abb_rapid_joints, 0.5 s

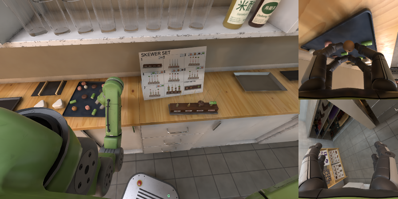R joints 47 -24 68 74 88 125 -8, 214 -615 101, -44 -61 -66, -1 74 -68, 126, tips 18 -74 147, 18 74 147, -18 74 147, -18 -74 147. L joints 17 2 12 121 88 147 73, 425 431 68, 13 56 -82, -98 22 0, 24, tips 18 20 147, 18 -19 146, -18 -7 143, -18 7 143. Torso joints 669. Base. Head 19 52. Camera 102 25 659, 58 20 -79, 33 -94 0
T_ROB_R: MoveAbsJ [47.3,-24.2,68.1,74.0,87.7,124.8,-8.2], vmax, fine, tool0;
T_ROB_R: g_MoveTo 126.1;
T_ROB_R: Set_thumb [18.4,-73.9,146.7];
T_ROB_R: Set_index [18.4,73.8,146.7];
T_ROB_R: Set_middle [-18.4,73.8,146.7];
T_ROB_R: Set_ring [-18.4,-73.7,146.7];
T_ROB_L: MoveAbsJ [16.6,2.4,11.9,120.7,88.0,146.8,72.8], vmax, fine, tool0;
T_ROB_L: g_MoveTo 23.6;
T_ROB_L: Set_thumb [18.3,20.2,146.7];
T_ROB_L: Set_index [18.4,-19.3,146.3];
T_ROB_L: Set_middle [-18.4,-7.0,142.7];
T_ROB_L: Set_ring [-18.4,7.0,142.7];
Set_torso [669.2];
Set_base [0.0,0.0,0.0];
Set_head [19.5,52.3];

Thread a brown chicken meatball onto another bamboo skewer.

T_ROB_R: Set_thumb [18.4,-73.8,146.7];
T_ROB_R: Set_index [18.4,73.6,146.7];
T_ROB_R: Set_middle [-18.4,73.6,146.7];
T_ROB_R: Set_ring [-18.4,-73.6,146.7];
T_ROB_L: MoveAbsJ [-0.1,7.7,16.8,113.9,82.2,152.6,65.9], vmax, fine, tool0;
T_ROB_L: g_MoveTo 9.0;
T_ROB_L: Set_thumb [18.3,8.7,142.7];
T_ROB_L: Set_index [18.4,-6.2,142.1];
T_ROB_L: Set_middle [-18.4,-4.9,141.7];
T_ROB_L: Set_ring [-18.4,4.9,141.7];
Set_base [0.1,0.0,0.0];
Set_head [19.6,52.2];
